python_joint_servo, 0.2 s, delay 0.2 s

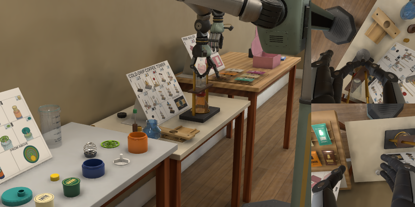R joints 129 53 -136 103 -72 19 44, 516 -374 330, 0 0 -100, 0 100 0, 86, tips 0 -53 145, 23 51 147, 0 51 147, -23 51 147. L joints 109 24 -112 123 -70 6 36, 411 88 275, 0 1 -100, 87 49 1, 8, tips 0 13 144, 23 -78 145, 0 -12 146, -23 -81 144. Torso joints 793. Base. Camera -408 1949 732, 48 -83 -29, -87 -50 -1
right.servo_j([2.243, 0.920, -2.374, 1.792, -1.249, 0.328, 0.766])
right.gripper.move(0.086)
right.move_thumb(0.000, -0.053, 0.145)
right.move_index(0.023, 0.051, 0.147)
right.move_middle(0.000, 0.051, 0.147)
right.move_ring(-0.023, 0.051, 0.147)
left.servo_j([1.896, 0.427, -1.952, 2.151, -1.217, 0.112, 0.625])
left.gripper.move(0.008)
left.move_thumb(0.000, 0.013, 0.144)
left.move_index(0.023, -0.078, 0.145)
left.move_middle(0.000, -0.012, 0.146)
left.move_ring(-0.023, -0.081, 0.144)
torso.move(0.793)
base.move(0.000, 0.000, 0.000)

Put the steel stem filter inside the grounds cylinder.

right.servo_j([2.245, 0.919, -2.374, 1.791, -1.251, 0.330, 0.765])
right.gripper.move(0.087)
left.servo_j([2.122, 0.297, -1.891, 2.023, -1.221, 0.407, 0.656])
left.gripper.move(0.000)
left.move_thumb(0.000, 0.005, 0.140)
left.move_middle(0.000, 0.002, 0.139)
left.move_ring(-0.023, -0.079, 0.145)
torso.move(0.792)
